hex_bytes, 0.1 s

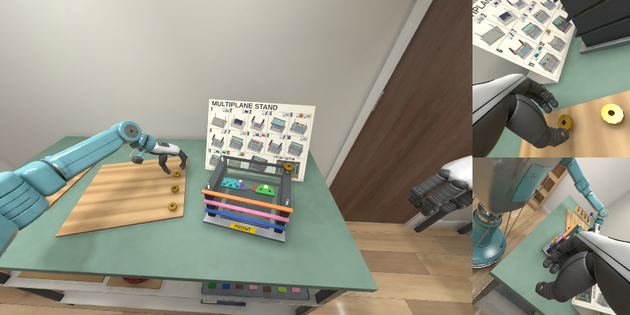R 389 276 184, 0 100 0, -100 0 4, 26, tips 16 26 125, 24 67 126, 6 68 126. L -247 455 485, 0 100 0, -80 0 -60, 39, tips 16 -20 124, 24 -74 126, 6 -74 126. Base. Head 4 39. Camera 507, 0 63 77, 100 0 0

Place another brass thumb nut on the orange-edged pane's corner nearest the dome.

800800800800800800B98800800800800800800800800800801800874800800800976800800800800800800800800800800800800800800
